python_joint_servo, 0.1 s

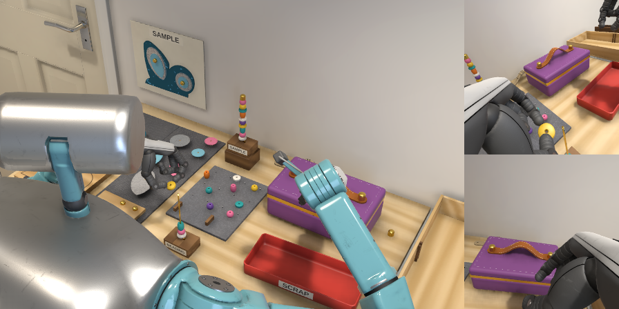R joints 65 58 -33 131 57 -87 86, 512 -216 221, 17 47 -87, 94 -34 0, 13, tips 15 27 124, 16 67 126, 6 44 74. L joints 48 26 -21 133 57 -99 49, 436 83 172, -16 -45 -88, -94 34 0, 7, tips 17 -30 107, 18 -60 108, 7 -44 66. Torso joints 227. Base. Camera -341 -551 1026, 68 41 -61, 52 -85 0
right.servo_j([1.136, 1.010, -0.582, 2.284, 1.002, -1.522, 1.493])
right.gripper.move(0.013)
right.move_thumb(0.015, 0.027, 0.124)
right.move_index(0.016, 0.067, 0.126)
right.move_middle(0.006, 0.044, 0.074)
left.servo_j([0.831, 0.451, -0.362, 2.328, 1.000, -1.732, 0.861])
left.gripper.move(0.007)
left.move_thumb(0.017, -0.030, 0.107)
left.move_index(0.018, -0.060, 0.108)
left.move_middle(0.007, -0.044, 0.066)
torso.move(0.227)
base.move(0.000, 0.000, 0.000)

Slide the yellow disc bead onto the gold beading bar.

right.move_index(0.015, 0.067, 0.126)
left.servo_j([0.831, 0.451, -0.361, 2.326, 1.000, -1.732, 0.861])
left.gripper.move(0.004)
left.move_thumb(0.017, -0.031, 0.105)
left.move_index(0.018, -0.056, 0.106)
left.move_middle(0.007, -0.044, 0.068)
